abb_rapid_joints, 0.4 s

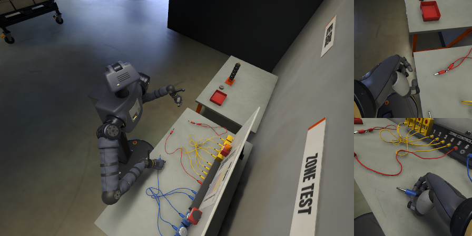R joints 49 59 -108 121 -11 -35 111, 348 -128 0, -8 40 -91, 98 20 0, 3, tips 18 33 106, 18 58 108, 6 44 66, -10 40 59, -21 40 54. L joints -14 13 28 138 16 -103 86, 364 374 138, 44 -42 -79, -9 -90 43, 14, tips 17 -27 107, 17 -67 108, 6 -44 74, -10 -40 66, -21 -39 59. Torso joints 814. Base. Camera 482 -579 1311, -8 57 -82, 95 29 11
T_ROB_R: MoveAbsJ [48.8,58.9,-108.0,120.7,-11.0,-35.4,111.3], vmax, fine, tool0;
T_ROB_R: g_MoveTo 2.6;
T_ROB_R: Set_thumb [17.8,33.5,105.9];
T_ROB_R: Set_index [18.3,58.1,107.7];
T_ROB_R: Set_middle [6.4,44.1,66.0];
T_ROB_R: Set_ring [-10.1,40.3,59.0];
T_ROB_R: Set_little [-21.4,39.6,53.6];
T_ROB_L: MoveAbsJ [-14.4,13.1,28.2,138.3,16.0,-102.7,86.2], vmax, fine, tool0;
T_ROB_L: g_MoveTo 13.8;
T_ROB_L: Set_thumb [17.1,-26.6,106.8];
T_ROB_L: Set_index [17.3,-67.2,107.6];
T_ROB_L: Set_middle [6.2,-43.7,74.0];
T_ROB_L: Set_ring [-9.9,-40.0,65.9];
T_ROB_L: Set_little [-21.0,-39.2,59.4];
Set_torso [813.8];
Set_base [0.0,0.0,0.0];

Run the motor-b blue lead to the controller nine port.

T_ROB_R: MoveAbsJ [55.6,62.3,-108.4,127.3,1.4,-40.9,109.1], vmax, fine, tool0;
T_ROB_R: g_MoveTo 0.0;
T_ROB_R: Set_thumb [18.8,43.3,100.6];
T_ROB_R: Set_index [20.4,47.5,102.1];
T_ROB_R: Set_middle [6.3,44.1,63.0];
T_ROB_R: Set_ring [-10.1,41.1,57.3];
T_ROB_R: Set_little [-21.4,40.6,51.6];
T_ROB_L: MoveAbsJ [-14.4,13.1,28.2,138.4,16.0,-102.8,86.2], vmax, fine, tool0;
T_ROB_L: g_MoveTo 13.7;
T_ROB_L: Set_thumb [17.0,-26.3,106.1];
T_ROB_L: Set_index [17.3,-66.8,108.2];
T_ROB_L: Set_middle [6.2,-43.8,74.2];
T_ROB_L: Set_ring [-10.0,-40.5,65.8];
T_ROB_L: Set_little [-21.4,-39.1,58.8];
Set_base [0.1,0.0,0.0];
